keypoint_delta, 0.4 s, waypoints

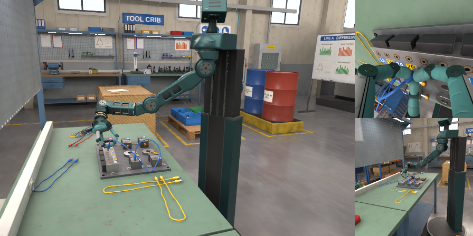R -336 481 1287, 38 84 -40, 39 25 89, 7, tips 0 -14 137, 7 4 132, -12 7 137. Base. Camera 1414, 1 24 97, 100 -2 0

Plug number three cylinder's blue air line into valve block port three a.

R501512499503502506497499493t500509493i500499502m512490488 B500500500
